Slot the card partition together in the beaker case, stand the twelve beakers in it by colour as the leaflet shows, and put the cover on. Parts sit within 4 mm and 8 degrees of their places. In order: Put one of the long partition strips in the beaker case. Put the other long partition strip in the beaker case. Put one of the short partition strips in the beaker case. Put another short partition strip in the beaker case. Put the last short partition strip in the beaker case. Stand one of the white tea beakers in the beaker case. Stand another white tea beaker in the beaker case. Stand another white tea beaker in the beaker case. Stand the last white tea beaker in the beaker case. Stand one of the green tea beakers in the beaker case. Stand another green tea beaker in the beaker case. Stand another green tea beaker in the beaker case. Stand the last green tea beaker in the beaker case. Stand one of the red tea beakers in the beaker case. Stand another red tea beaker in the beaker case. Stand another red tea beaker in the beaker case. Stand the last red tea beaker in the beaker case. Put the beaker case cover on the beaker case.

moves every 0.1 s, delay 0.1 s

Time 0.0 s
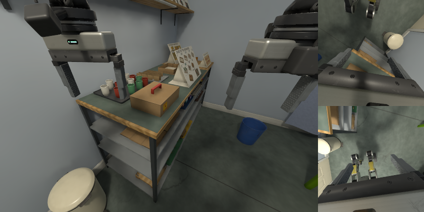C532 R553534304500600500600500491110e608492259 L463532313500600500400500509110e401490278 E505533

hold
R500498500 L500498500
R500493500e500493500 L500493500e500493500
R500486500e500486500 L500486500e500486500
R500481500e500480500 L500480500e500480500
R500476500e499478500 L500476500e501478500
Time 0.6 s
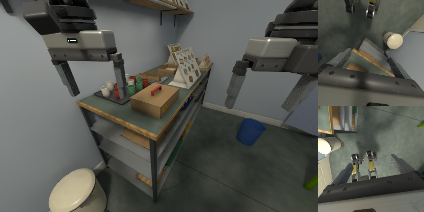C532 R553534304500600500600500491110e607493259 L463532313500600500400500509110e401491278 E505533

R500474500e499477500 L500474500e501477500
R500475500e499478500 L500475500e501478500
R500480500e500479500 L500479500e500479500
R500481500e500480500 L500481500e500480500
R500480500e500480500 L500481500e500480500
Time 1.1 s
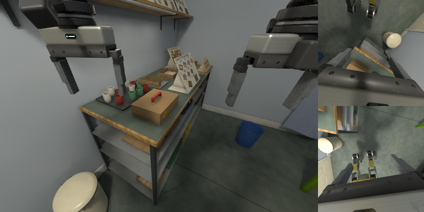C532 R552533304500600500600500491110e607493259 L463530313500600500400500509110e402490277 E505533

R500479500e500480500 L500480500e500480500
R500480500e500480500 L500480500e500480500
R500481500e500480500 L500480500e500480500
R500480500e500480500 L500480500e500480500
R500480500e500480500 L500481500e500480500
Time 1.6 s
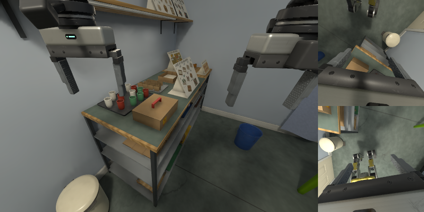C532 R553533304500600500600500491110e607493259 L463530313500600500400500509110e401490277 E505533

R500481500e500480500 L500481500e500480500
R500483500e501481500 L500482500e499480500
R500486500e502482501 L500486500e498481501
R500492500e501488500 L500492500e499488501
L500498500
